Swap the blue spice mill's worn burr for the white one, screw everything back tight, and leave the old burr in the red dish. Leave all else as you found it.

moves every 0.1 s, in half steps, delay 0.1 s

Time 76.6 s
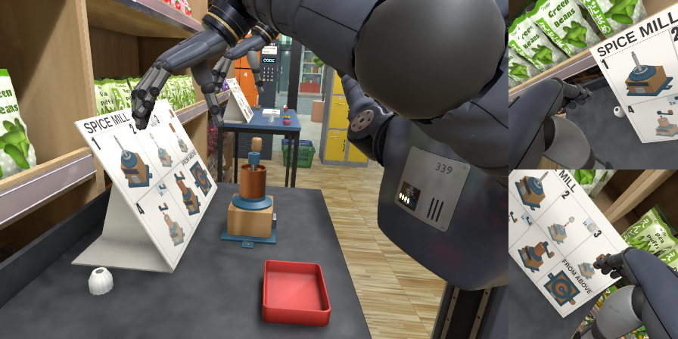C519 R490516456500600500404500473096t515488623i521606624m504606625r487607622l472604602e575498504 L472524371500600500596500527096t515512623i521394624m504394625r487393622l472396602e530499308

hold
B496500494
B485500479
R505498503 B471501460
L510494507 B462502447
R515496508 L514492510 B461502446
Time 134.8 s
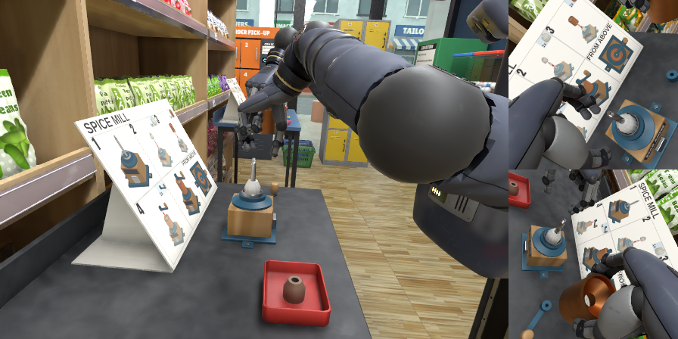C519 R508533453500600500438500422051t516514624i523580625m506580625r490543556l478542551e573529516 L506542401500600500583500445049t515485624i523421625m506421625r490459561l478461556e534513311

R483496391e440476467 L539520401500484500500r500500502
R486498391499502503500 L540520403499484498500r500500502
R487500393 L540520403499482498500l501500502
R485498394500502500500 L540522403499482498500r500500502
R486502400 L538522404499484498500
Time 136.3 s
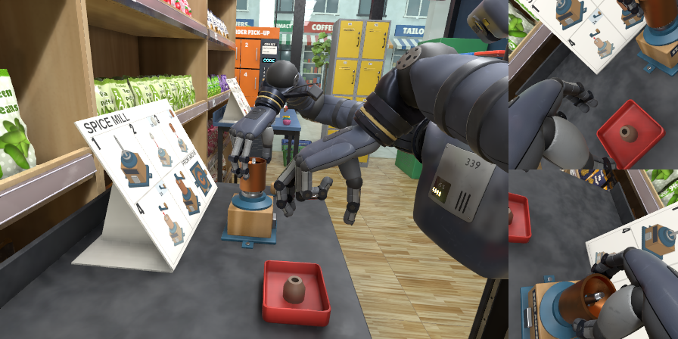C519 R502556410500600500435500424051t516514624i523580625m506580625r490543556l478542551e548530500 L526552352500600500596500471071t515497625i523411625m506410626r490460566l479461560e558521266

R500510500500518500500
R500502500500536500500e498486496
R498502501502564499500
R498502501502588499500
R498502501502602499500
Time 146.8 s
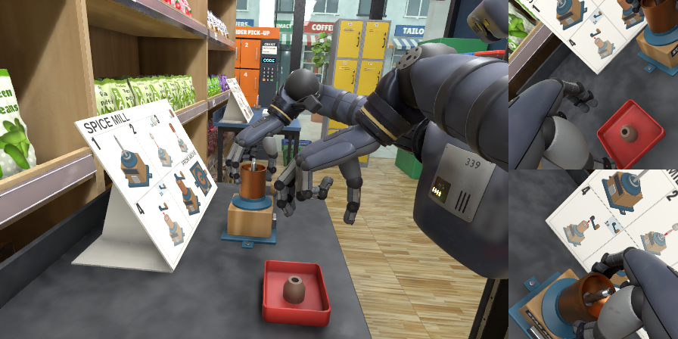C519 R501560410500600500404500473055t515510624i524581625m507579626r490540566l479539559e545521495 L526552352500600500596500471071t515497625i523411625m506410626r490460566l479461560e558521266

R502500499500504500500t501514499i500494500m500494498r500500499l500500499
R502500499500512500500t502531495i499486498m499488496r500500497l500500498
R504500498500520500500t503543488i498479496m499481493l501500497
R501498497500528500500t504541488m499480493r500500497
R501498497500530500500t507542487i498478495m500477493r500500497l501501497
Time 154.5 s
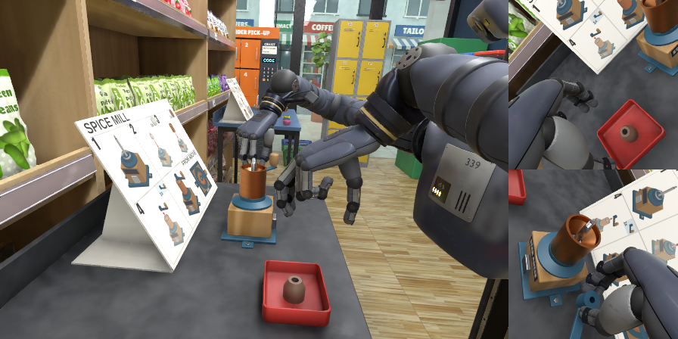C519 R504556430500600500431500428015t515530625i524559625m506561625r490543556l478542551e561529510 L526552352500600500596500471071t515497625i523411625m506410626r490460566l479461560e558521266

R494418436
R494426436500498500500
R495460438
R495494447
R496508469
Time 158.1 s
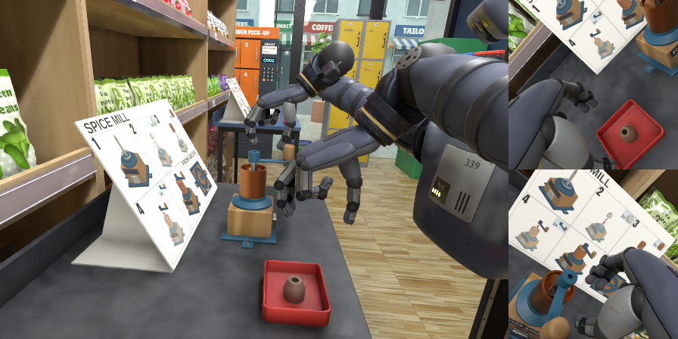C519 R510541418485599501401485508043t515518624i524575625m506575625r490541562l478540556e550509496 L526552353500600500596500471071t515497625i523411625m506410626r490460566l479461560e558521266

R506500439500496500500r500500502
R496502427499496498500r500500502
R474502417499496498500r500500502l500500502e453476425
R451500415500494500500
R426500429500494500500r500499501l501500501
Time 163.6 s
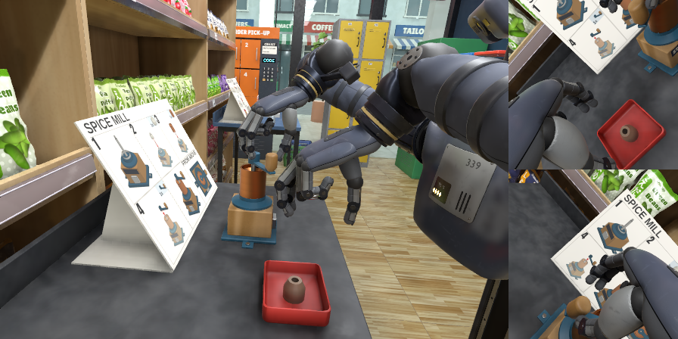C519 R505542393486599496405486473043t515517624i524575625m506576625r490540566l479539560e540506482 L526552352500600500596500471071t515497625i523411625m506410626r490460566l479461560e557521266

R405500505t501501500e489512492
R411500531t500502500
R424500559t500503499
R440500575
R465498590
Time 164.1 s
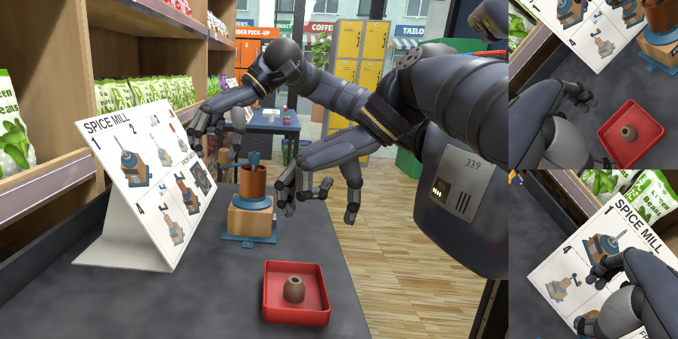C519 R481542396486599496405486473044t516517625i524575625m506576625r490540566l479539560e537511481 L526552352500600500596500471071t515497625i523411625m506410626r490460566l479461560e558521266

R490500596
R518500593t499500500e556516571
R541500587
R566498568
R579500549t498499500
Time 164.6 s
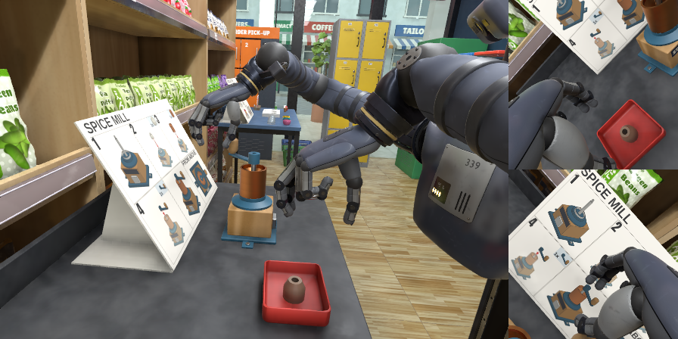C519 R482542422485599496405485473041t516519624i524575625m506576625r490540566l479539560e553517502 L526552352500600500596500471071t515497625i523411625m506410626r490460566l479461560e558521266

R578500525
R571500506
R558500492
R545500487
R535500485t501496501
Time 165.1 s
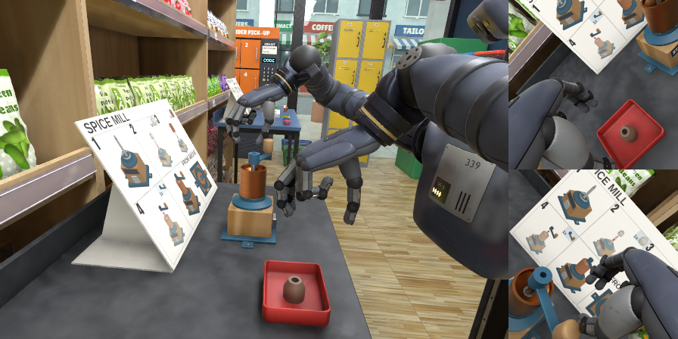C519 R499542427485599496405485473039t513521624i524575625m506576625r490540566l479539560e560519508 L526552352500600500596500471071t515497625i523411625m506410626r490460566l479461560e558521266

R529500486t502494501e504486498
R523500487e501488497
R520500486t505489501
R516500488t508485502
Rt511482502
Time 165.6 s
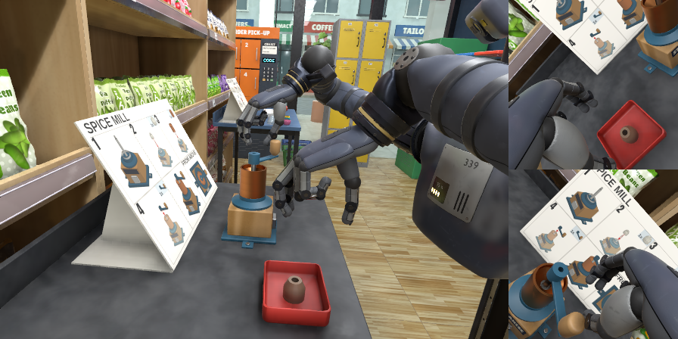C519 R505542424485599496405485473032t508529623i524575625m506576625r490540566l479539560e561517508 L525552353500600500596500471071t515497625i523411625m506410626r490460566l479461560e557521266

Rt513480502
Rt515478502
R510498493t516476502
R497498499501508497500t518474502
R485492505502518495500t518473501
R483468506501522493500t517475500
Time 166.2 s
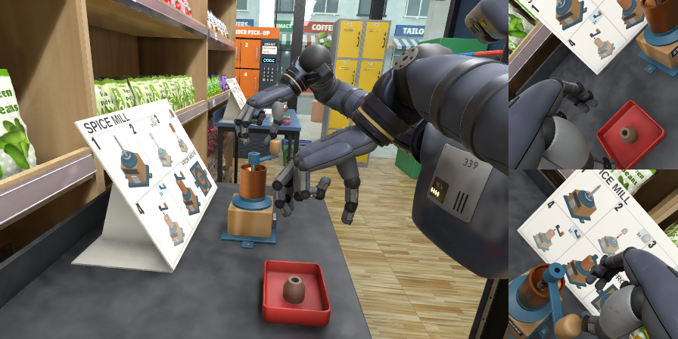C519 R503542425487599497404486477039t513521624i524575625m506576625r490540566l479539560e561517507 L525552353500600500596500471071t515497625i523411625m506410626r490460566l479461560e557521266

R490440507501524493500t514477498i500503500m500503500
R509428524501526493500t512474496i500512500m500512500
R526430550501528493500t500482497i500520500m500519500
R536448576500526491500t490497501i500518500m500518500
R541464587500524491500t488506502e550500530
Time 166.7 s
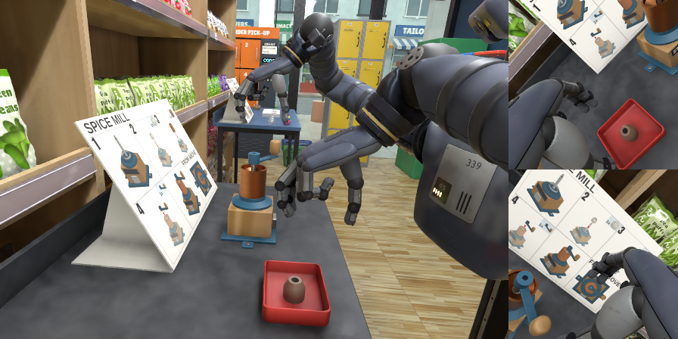C519 R506526436494600500400494501091t525488622i524594626m506593625r490540566l479539560e562511506 L526552352500600500596500472071t515497625i523411625m506410626r490460566l479461560e558521266

R543470590498524492500t491509502
R541472582499522494500
R533478564502516495500
R523486544502510495500
R510492522501506497500t499500500
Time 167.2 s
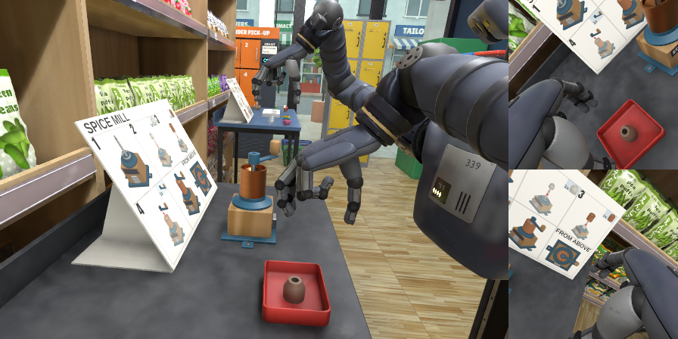C519 R516520456500600500402500518085t516497624i524597626m506597625r490540566l479539560e572514512 L526552353500600500596500471071t515497625i523411625m506410626r490460566l479461560e558521266

hold
R500500500
hold
R500500500
hold
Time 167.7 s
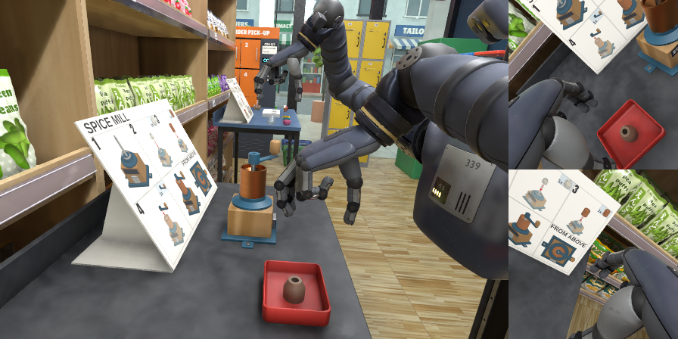C519 R516519457500600500402500519086t515497624i524597626m506597625r490540566l479539560e573514512 L526552352500600500596500471071t515497625i523411625m506410626r490460566l479461560e557521266

hold
hold
hold
hold
hold
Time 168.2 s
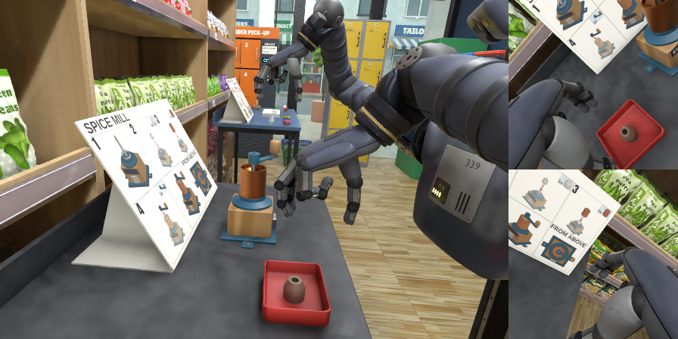C519 R516519457500600500402500519086t515497624i524597626m506597625r490540566l479539560e573514512 L526552353500600500596500471071t515497625i523411625m506410626r490460566l479461560e557521266

done
